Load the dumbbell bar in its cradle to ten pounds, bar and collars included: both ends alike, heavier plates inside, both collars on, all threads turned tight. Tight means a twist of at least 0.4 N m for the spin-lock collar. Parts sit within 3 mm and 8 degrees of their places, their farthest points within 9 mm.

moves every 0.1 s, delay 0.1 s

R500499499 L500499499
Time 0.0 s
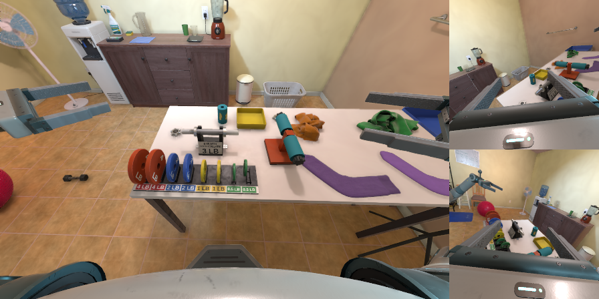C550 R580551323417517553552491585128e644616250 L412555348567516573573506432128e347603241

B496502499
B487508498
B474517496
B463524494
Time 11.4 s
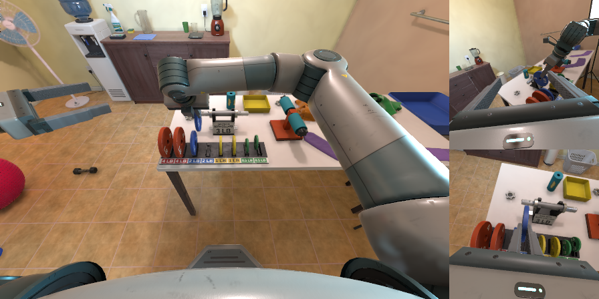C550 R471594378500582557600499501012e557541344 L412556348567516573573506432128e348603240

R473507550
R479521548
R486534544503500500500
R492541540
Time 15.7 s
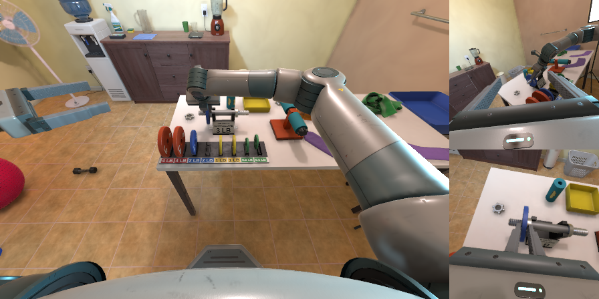C550 R479611407499581559600500502019e563550345 L412555348567516573573506432128e347602241

R501483486
R500473478
R499469471
R496472461
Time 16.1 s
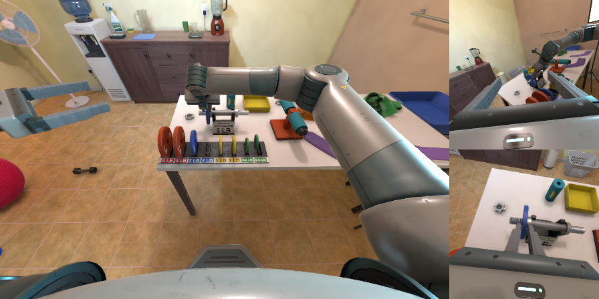C550 R479607404498581559600501502019e563548345 L412555348567516573573506432128e347602241

R491482452499500500517
R485493443
R481501438e480497500
R479507435
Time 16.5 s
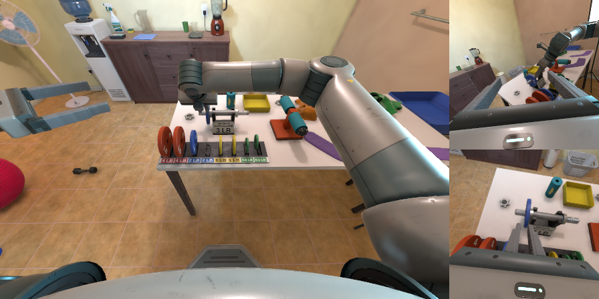C550 R476600390498581559600501502019e563544345 L412555348567516573573506432128e347602241

R479510434499500499500
R480512437
R481515445
R486522462
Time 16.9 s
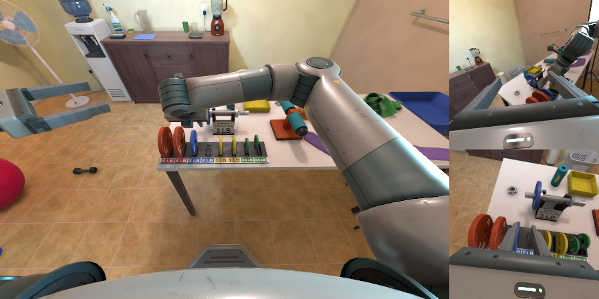C550 R469604367499581559600500502036e552546345 L412555348567516573573506432128e348603241

R491529480499500500500
R496533497
R498534507
R500530510
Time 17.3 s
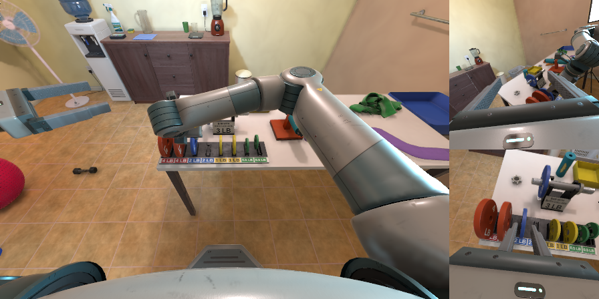C550 R466613361499581558600500502036e548553344 L413555348567516573573506432128e348602241

R500524509
R501515506
hold
R501502500
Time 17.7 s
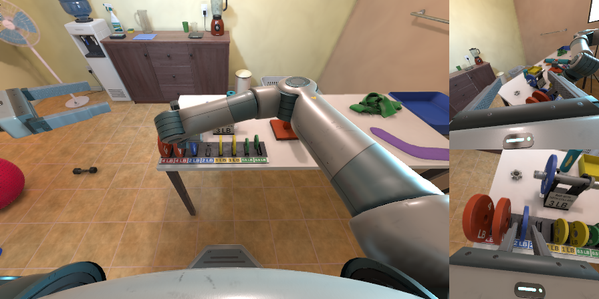C550 R465620364499582558600500502036e548556344 L412555348567516573573506432128e348602241

hold
hold
R501499499500500500464
hold
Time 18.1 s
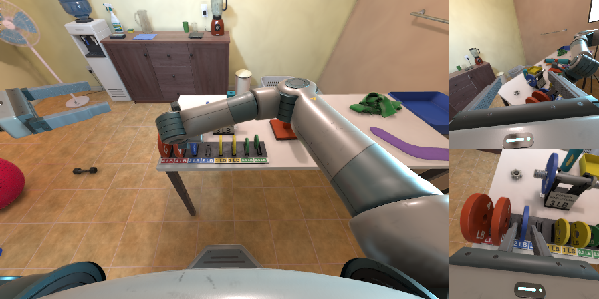C550 R465621364499582558600500502036e549557344 L412555348567516573573506432128e348602241

hold
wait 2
R501497499
R501490499
R501480499e500485501
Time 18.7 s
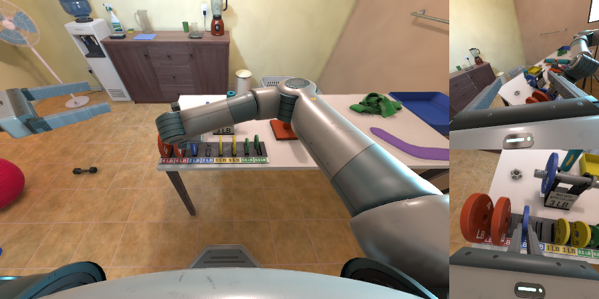C550 R465621364499582558600500502012e549557344 L412555348567516573573506432128e348602241

R500468499
R500460499
R500458497
R501464498
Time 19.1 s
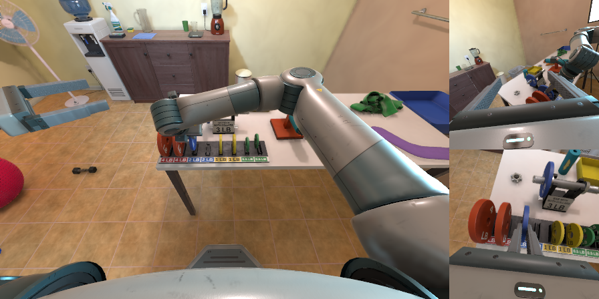C550 R465611364499582557600500502012e549550344 L413554348567516573573506432128e347601241

R502476498
hold
R501493499
hold
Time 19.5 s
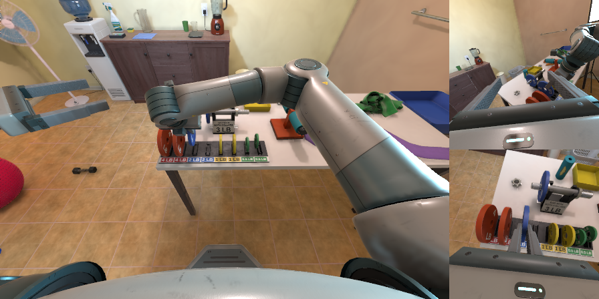C550 R465605364499582557600500502012e549545344 L413554348567516573573506432128e347601241

hold
hold
R507489500
R515482502
R531476507502501500500
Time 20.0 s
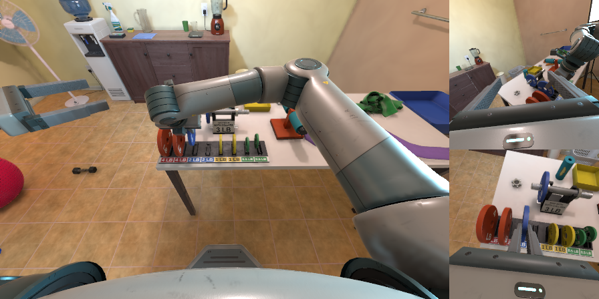C550 R466604364499582557600500502012e549545344 L412554348567516573573506432128e347601241

R546475511
R559475514e559486500
R566475516502500500500e566486497
R568476517e570485493
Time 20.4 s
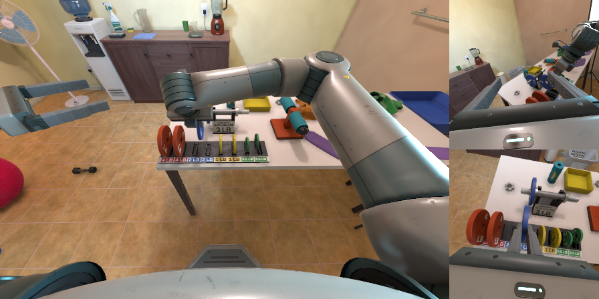C550 R478598367499582557600500502012e562541344 L413554348567516573573506432128e347601241

R569479518502500500500e570489489
R569482520e570492485
R569486521e568497482
R569491523e566502479
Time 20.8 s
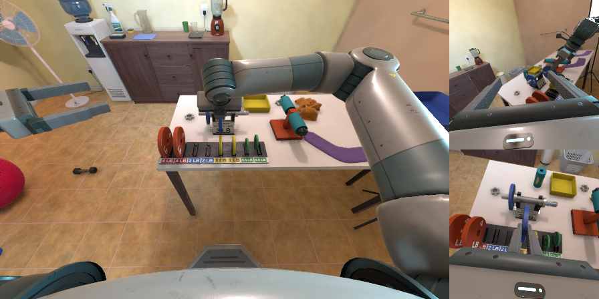C550 R499593374499582558600500502012e585539341 L412555348567516573573506432128e347603241

R569496526e565504476
R566503529502501500500e560508475
R563509532e554512475
R556516534e541516479
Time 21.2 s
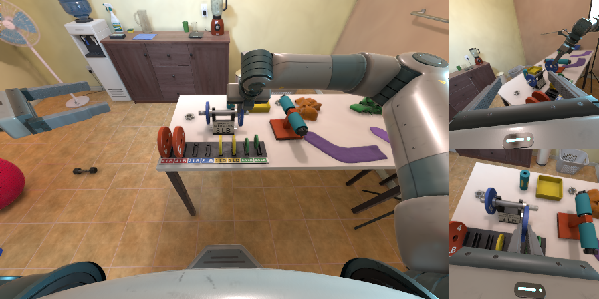C550 R520592382499582558600501502012e606540334 L412555348567516573573506432128e347603240

R548521538502500499500e532519483
R534528542e517520491
R521534545503500499500e504524499
R508534541e491521506
